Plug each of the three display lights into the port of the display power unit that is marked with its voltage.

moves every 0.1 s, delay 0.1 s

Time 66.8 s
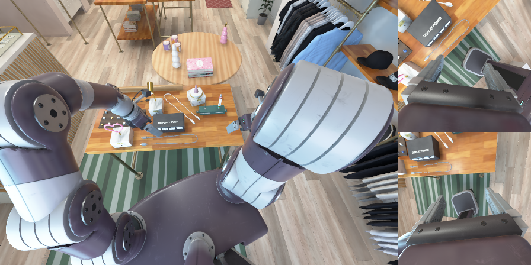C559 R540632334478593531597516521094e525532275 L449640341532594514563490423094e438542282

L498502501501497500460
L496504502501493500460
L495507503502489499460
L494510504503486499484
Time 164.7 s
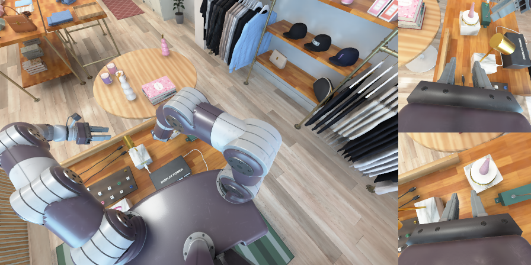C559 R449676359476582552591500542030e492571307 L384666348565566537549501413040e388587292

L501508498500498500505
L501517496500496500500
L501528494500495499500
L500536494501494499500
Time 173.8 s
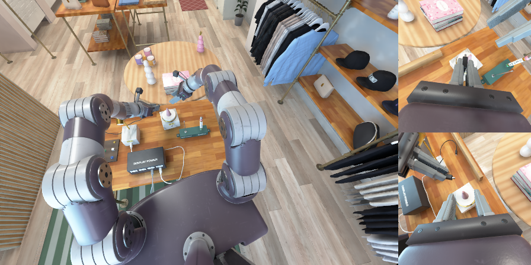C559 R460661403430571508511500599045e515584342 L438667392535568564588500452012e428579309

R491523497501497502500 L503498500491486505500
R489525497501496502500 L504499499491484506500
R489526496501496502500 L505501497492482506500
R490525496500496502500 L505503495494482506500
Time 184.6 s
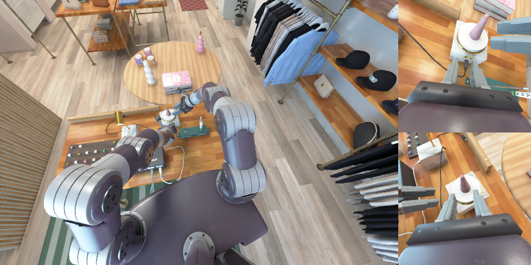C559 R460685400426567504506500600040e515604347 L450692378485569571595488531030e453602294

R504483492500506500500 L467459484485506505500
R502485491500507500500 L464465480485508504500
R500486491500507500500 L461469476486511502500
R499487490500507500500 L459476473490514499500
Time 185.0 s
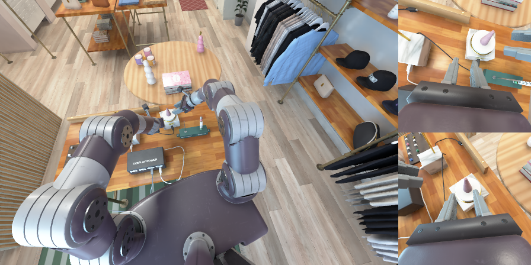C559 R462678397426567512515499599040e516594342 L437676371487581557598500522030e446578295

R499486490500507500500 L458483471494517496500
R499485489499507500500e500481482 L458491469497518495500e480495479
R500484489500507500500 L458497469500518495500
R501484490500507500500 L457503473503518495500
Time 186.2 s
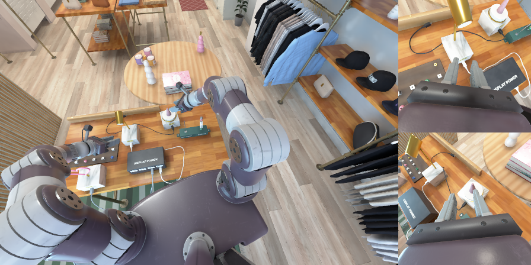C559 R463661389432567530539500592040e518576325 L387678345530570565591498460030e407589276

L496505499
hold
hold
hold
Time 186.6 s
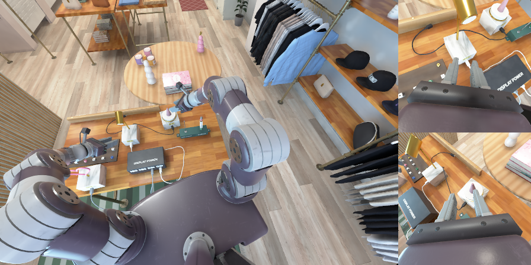C559 R463661389432567529539500592040e517576325 L385680345531568566591500458030e404592276

hold
hold
L501500500
hold
hold
L501501499
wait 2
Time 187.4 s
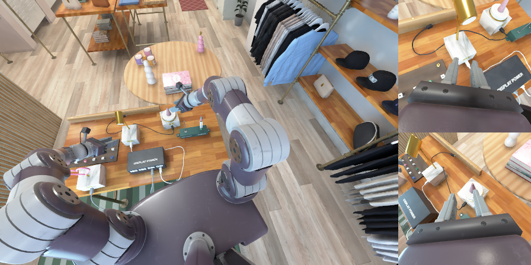C559 R463661389432567529539500592040e517576325 L385680345531568566591500458030e404592276

B505505496
B513515489
B522526481
B530535475
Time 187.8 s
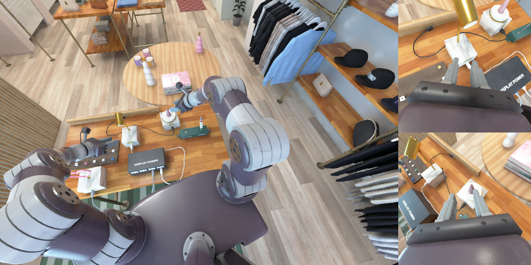C559 R462661389431566529539500592040e516576325 L384679346530568567591500458030e403592276

B536541470
B541546466
B543548465
B543548465
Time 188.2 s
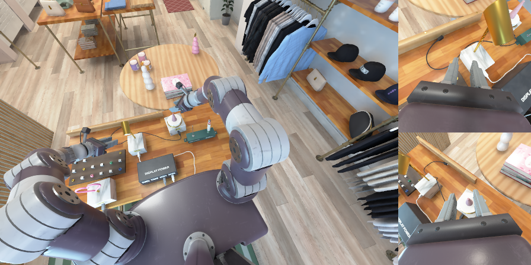C559 R463661389432567529539500592040e520576324 L385680346531568566591500458030e407592274

B539544467
B534538471
B528532476
B520523483
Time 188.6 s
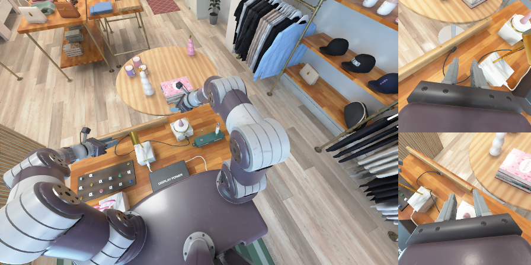C559 R464662388432567529539500592040e519576324 L386680345531568566591499458030e406592276

B510512491
hold
hold
hold
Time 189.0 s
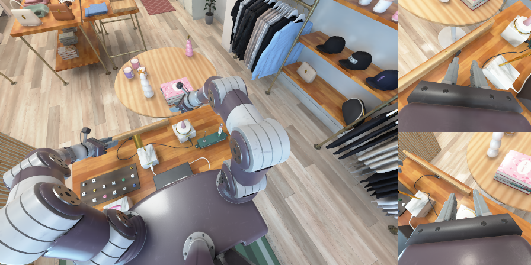C559 R464661388432567529539500592040e519576324 L386680345531568566591500458030e405592276

hold
hold
hold
hold
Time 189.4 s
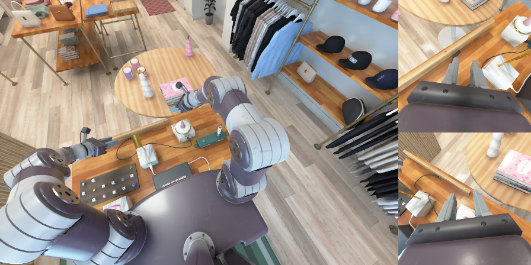C559 R463662389432567529539500592040e518576325 L385680345531568566591499458030e404592276

hold
L498506504
L494514509
L489524515
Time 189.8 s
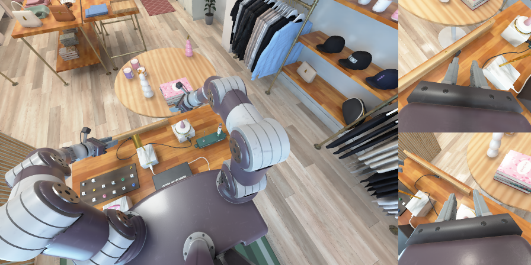C559 R463661389431567529539500592040e517576325 L384681347531568566591500458030e403593277

L486531517501499501500
L486533517
L488530515
L491523512500500500500
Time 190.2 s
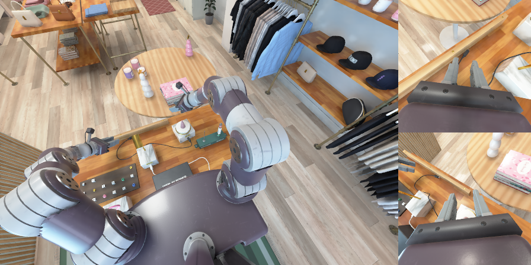C559 R463662389432567529539500592040e518576324 L379694353531568567591500458030e399605282

L493517509
L496509505
L499504501500499501500
hold
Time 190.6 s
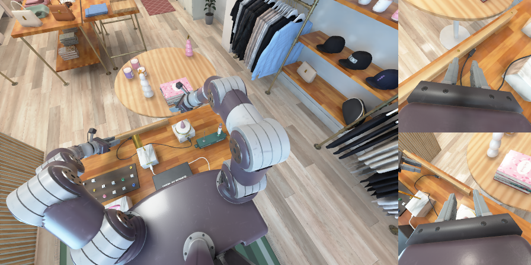C559 R463661389432567529539500592040e518576324 L376700357531568566591500458030e396614285

hold
L500507499
L499515499
L499523498
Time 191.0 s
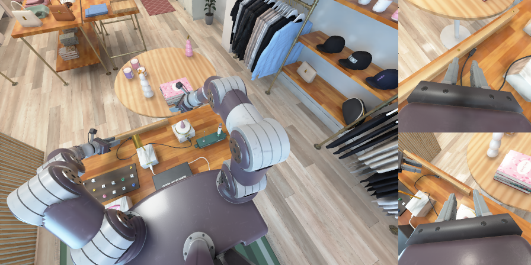C559 R463661389432567529539500592040e517576325 L376701357530568567591500459030e396615285

L499525498
L500522498
L500516499
L500512500
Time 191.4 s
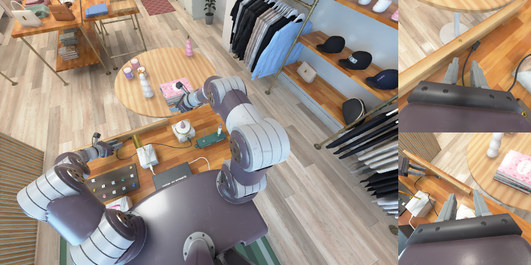C559 R463661389432567529539500592040e518576324 L376710356531568566591500458030e395623285

L501509500
L501507500
L500506499
L500504499
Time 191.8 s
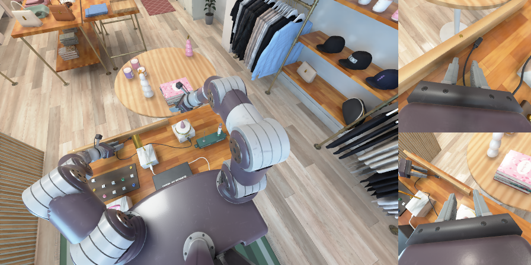C559 R463661389432567529539500592040e517576324 L375714356530568567591500459030e395627286

hold
hold
hold
L500503499500500501470
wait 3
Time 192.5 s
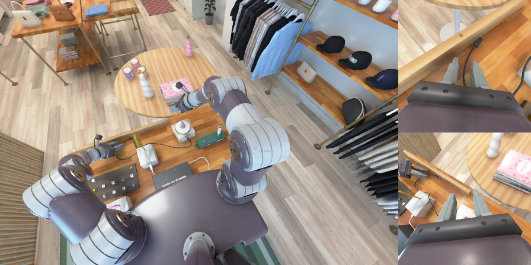C559 R463661389431567529539500592040e517576325 L375714356530568567591500459030e395627286

hold
hold
hold
hold
hold
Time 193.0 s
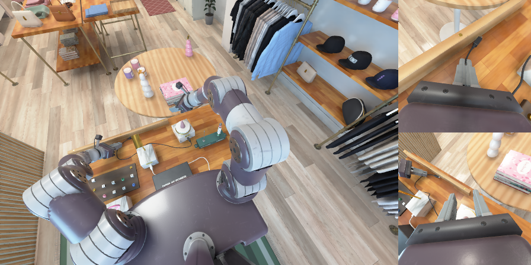C559 R463661389431567529539500592040e517576325 L375714356530568567591500458003e394627286

hold
L498500498500497500500
L496498494500494500500
L494497489499490500500
L492496485499487500500
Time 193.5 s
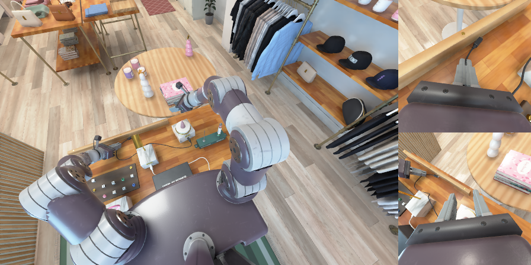C559 R463662389432567529539500592040e518576324 L374713354526568568593500464003e395626284

L491497482499485500500
L490499481499484501500
L490500481499483501500
L490500480499483500500
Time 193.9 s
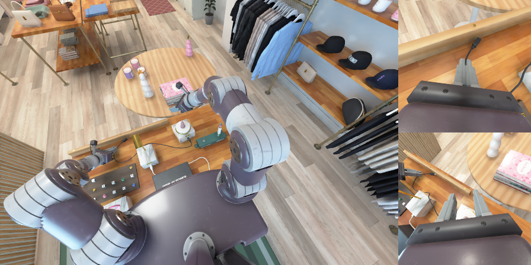C559 R463661389432567529539500592040e517576325 L371712348513569571598500482003e398620280

L489500480499483500500
Re500498499 L489501480500483500500e508489490
Re500499499 L491502482500485500500e505489493
L493502484499487500500
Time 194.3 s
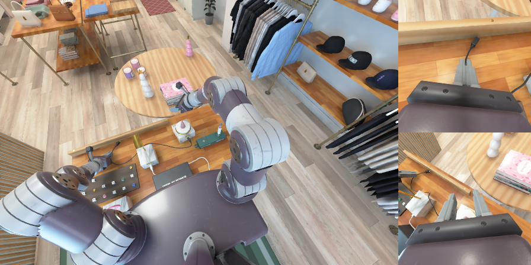C559 R463662389432567529539500592040e517576325 L366713339493570571599500510003e401617275

L495503488499490500500
L496503492499493500500
L498502495500496500500
hold
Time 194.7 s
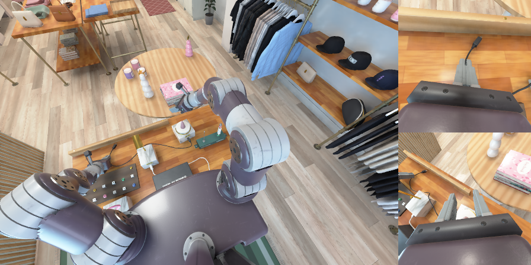C559 R463662389432567529539500592040e517577324 L363714334484571569597500523003e403616272

hold
hold
hold
hold
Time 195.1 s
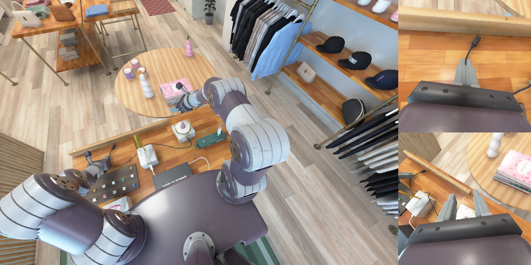C559 R463662389432567529539500592040e517577324 L363714334483570569597500523003e404616272

hold
hold
L500500500500500500531
hold
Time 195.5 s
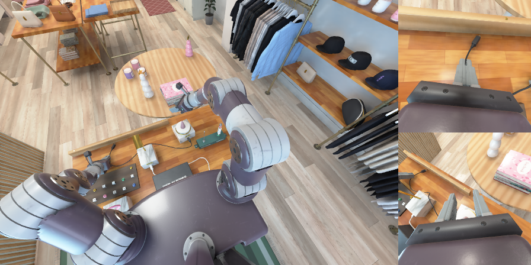C559 R463662389432567529539500592040e517577324 L363714334483570569597500523005e404616272

hold
hold
hold
hold
L501496500
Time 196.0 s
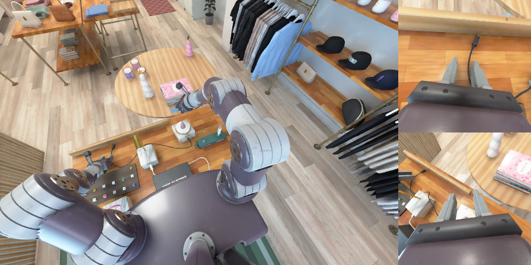C559 R463662389432567529539500592040e517577324 L363714334483571569597500523034e404616272

L501486501500501500500
L501480506501505501500
L501480514502510501500
L501483521503515500500
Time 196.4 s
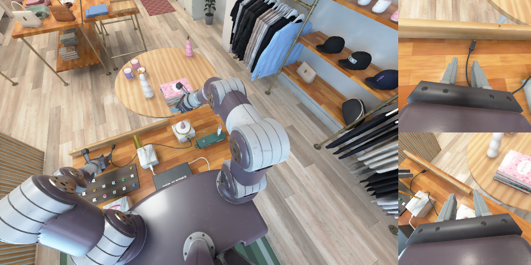C559 R463662389432567529539500592040e517577324 L363708336486570570598501519034e404612272

L501489525504518499500
L501493525504517500500
L502493523504515500500
L503492519503512500500
